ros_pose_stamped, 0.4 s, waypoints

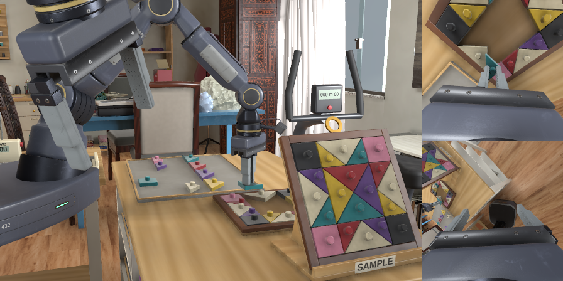R 603 -236 1125, 0 39 -92, 4 -92 -39, 110. L 449 452 870, 0 0 -100, -6 -100 0, 14. Base. Camera 919 -591 1197, -48 86 -19, 87 49 -1
right_pose: {position: {x: 0.6029, y: -0.2364, z: 1.1248}, orientation: {x: -0.980, y: -0.020, z: -0.003, w: 0.198}}
right_gripper: {position: 0.1100}
left_pose: {position: {x: 0.4490, y: 0.4523, z: 0.8702}, orientation: {x: 1.000, y: -0.029, z: -0.002, w: 0.001}}
left_gripper: {position: 0.0140}
base: {forward: 0.0000, left: 0.0000, turn_left: 0.000}

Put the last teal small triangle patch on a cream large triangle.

right_pose: {position: {x: 0.6026, y: -0.2364, z: 1.1250}, orientation: {x: -0.980, y: -0.020, z: -0.003, w: 0.199}}
left_pose: {position: {x: 0.4561, y: 0.4488, z: 0.8653}, orientation: {x: 0.999, y: -0.052, z: 0.002, w: 0.002}}
left_gripper: {position: 0.0121}
base: {forward: 0.0001, left: 0.0000, turn_left: -0.001}
